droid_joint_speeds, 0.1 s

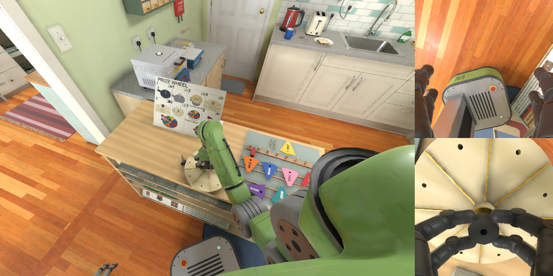R joints -5 -15 47 82 118 152 42, 451 -137 923, 0 0 -100, 16 99 0, 16, tips 18 -17 129, 18 15 128, -18 17 130, -18 -17 129. L joints 68 -25 13 91 152 93 -114, 164 427 684, 0 0 -100, 95 -30 0, 126, tips 18 74 147, 18 -74 147, -18 -74 147, -18 74 147. Torso joints 772. Base. Head -20 52. Camera 101 10 1615, 58 -23 -79, -34 -94 2

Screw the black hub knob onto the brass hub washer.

[-0.02, -0.04, 0.00, 0.04, 0.06, -0.10, 2.14, 1.00, 0.000, 0.000, 0.000, 0.000, 0.000, 0.000, 0.000, 0.000, 0.000, 0.000, 0.000, 0.000, 0.00, 0.00, 0.00, -0.01, 0.00, -0.01, 0.01, 0.00, 0.000, 0.000, 0.000, 0.000, 0.000, 0.000, 0.000, 0.000, 0.000, 0.000, 0.000, 0.000, 0.003, 0.000, 0.000, 0.00, 0.00, 0.00]
